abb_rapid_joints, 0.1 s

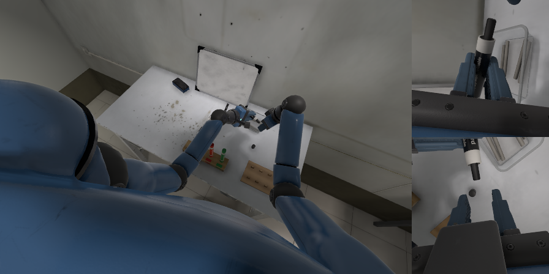R joints -13 27 86 10 -101 -39, 606 -58 922, 15 21 -97, 82 -58 0, 34. L joints -9 12 83 41 -44 54, 659 17 904, 68 -57 -46, -47 14 -87, 19. Torso joints 695. Base. Camera 91 27 1603, 45 19 -87, 40 -92 0
T_ROB_R: MoveAbsJ [-12.6,26.7,85.6,10.3,-100.8,-39.3], vmax, fine, tool0;
T_ROB_R: g_MoveTo 34.1;
T_ROB_L: MoveAbsJ [-9.5,12.3,83.2,40.6,-44.3,54.4], vmax, fine, tool0;
T_ROB_L: g_MoveTo 18.6;
Set_torso [695.4];
Set_base [0.0,0.0,0.0];

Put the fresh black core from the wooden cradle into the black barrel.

T_ROB_R: MoveAbsJ [-11.1,21.9,91.3,10.3,-100.0,-36.1], vmax, fine, tool0;
T_ROB_L: MoveAbsJ [-8.7,12.8,82.7,42.6,-46.0,56.2], vmax, fine, tool0;
T_ROB_L: g_MoveTo 0.0;
